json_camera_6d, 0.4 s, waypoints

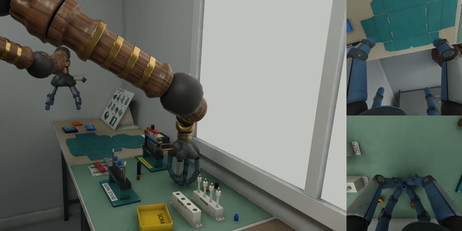R 39 271 1141, -4 98 20, 29 -18 94, 26, tips 0 -23 179, 23 0 179, 0 23 179, -23 0 179. L -620 -62 1549, -4 98 20, 88 13 -46, 195, tips 0 110 179, 110 0 179, 0 -110 179, -110 0 179. Camera 520, 4 -98 -20
{"right": {"position": [0.039, 0.271, 1.141], "rotation": [-0.955, -0.096, 0.280, 0.294, -0.182, 0.938], "gripper": 0.026, "thumb": [0.000, -0.023, 0.179], "index": [0.023, 0.000, 0.179], "middle": [0.000, 0.023, 0.179], "ring": [-0.023, 0.000, 0.179]}, "left": {"position": [-0.620, -0.062, 1.549], "rotation": [0.475, -0.158, 0.866, 0.879, 0.133, -0.458], "gripper": 0.195, "thumb": [0.000, 0.110, 0.179], "index": [0.110, 0.000, 0.179], "middle": [0.000, -0.110, 0.179], "ring": [-0.110, 0.000, 0.179]}}

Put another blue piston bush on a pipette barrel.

{"right": {"position": [0.039, 0.271, 1.142], "rotation": [-0.955, -0.095, 0.281, 0.294, -0.183, 0.938], "gripper": 0.016, "thumb": [0.000, -0.018, 0.179], "index": [0.018, 0.000, 0.179], "middle": [0.000, 0.018, 0.179], "ring": [-0.018, 0.000, 0.179]}, "left": {"position": [-0.621, -0.062, 1.549], "rotation": [0.475, -0.159, 0.866, 0.879, 0.133, -0.458], "gripper": 0.195, "thumb": [0.000, 0.110, 0.179], "index": [0.110, 0.000, 0.179], "middle": [0.000, -0.110, 0.179], "ring": [-0.110, 0.000, 0.179]}}
